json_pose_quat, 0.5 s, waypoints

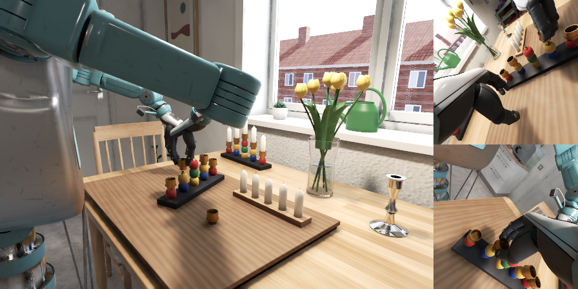R 432 -12 140, 0 0 -100, -34 94 0, 22, tips 15 27 124, 24 64 126, 7 65 126. L 520 160 124, 0 0 -100, -64 76 0, 52, tips 15 -13 124, 24 -80 126, 6 -80 125. Base. Camera 19 -706 374, 60 77 -23, 79 -62 0
{"right": {"position": [0.432, -0.012, 0.140], "rotation": [0.002, -0.174, 0.985, 0.001], "gripper": 0.022, "thumb": [0.015, 0.027, 0.124], "index": [0.024, 0.064, 0.126], "middle": [0.007, 0.065, 0.126]}, "left": {"position": [0.520, 0.160, 0.124], "rotation": [0.001, 0.343, -0.939, 0.001], "gripper": 0.052, "thumb": [0.015, -0.013, 0.124], "index": [0.024, -0.080, 0.126], "middle": [0.006, -0.080, 0.125]}, "base": [0.000, 0.000, 0.000]}

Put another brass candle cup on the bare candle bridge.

{"right": {"position": [0.431, -0.012, 0.127], "rotation": [0.002, -0.174, 0.985, 0.002], "gripper": 0.007, "thumb": [0.015, 0.030, 0.124], "index": [0.023, 0.063, 0.125], "middle": [0.007, 0.062, 0.125]}, "left": {"position": [0.520, 0.160, 0.125], "rotation": [0.001, 0.341, -0.940, 0.001], "thumb": [0.015, -0.012, 0.124], "index": [0.024, -0.081, 0.125], "middle": [0.007, -0.080, 0.125]}}
